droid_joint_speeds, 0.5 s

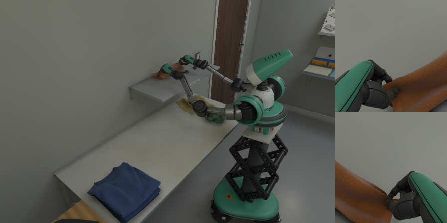R joints 74 11 -30 62 2 -33 30, 814 -126 421, 82 7 -56, 56 5 83, 0, tips 16 43 122, 15 60 126, 7 45 62, -10 43 56, -22 42 51. L joints 83 20 -52 62 5 -32 51, 812 118 424, 83 -9 -55, -55 6 -83, 0, tips 18 -43 122, 17 -61 126, 7 -45 63, -10 -43 56, -22 -42 51. Torso joints 261. Base. Camera -398 1482 1170, 55 -65 -53, -77 -64 -2

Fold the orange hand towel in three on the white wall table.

[-0.11, 0.11, -0.05, 0.27, 0.13, -0.26, -0.02, 1.00, 0.000, 0.000, 0.000, 0.000, 0.000, 0.000, 0.000, 0.000, 0.000, 0.000, 0.000, 0.000, 0.000, 0.000, 0.000, -0.08, 0.12, -0.02, 0.27, 0.16, -0.23, -0.07, 1.00, 0.000, 0.000, 0.000, 0.000, 0.000, 0.000, 0.000, 0.000, 0.000, 0.000, 0.000, 0.000, 0.000, 0.000, 0.000, 0.001, 0.000, 0.000, 0.000]
